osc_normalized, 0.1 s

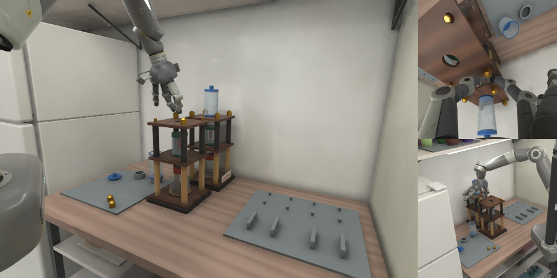R 597 403 345, 36 4 -93, 4 100 6, 30, tips 0 -27 176, 30 123 158, 0 26 178, -30 123 159. Base. Camera 187 -419 417, 56 80 -21, 82 -57 2

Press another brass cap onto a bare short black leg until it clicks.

[0.000, 0.000, 0.000, 0.000, 0.000, 0.000, 0.67, 0.000, 0.025, 0.006, 0.000, 0.000, 0.000, 0.000, -0.031, -0.002, 0.000, 0.000, 0.000, 0.000, 0.000, 0.000]
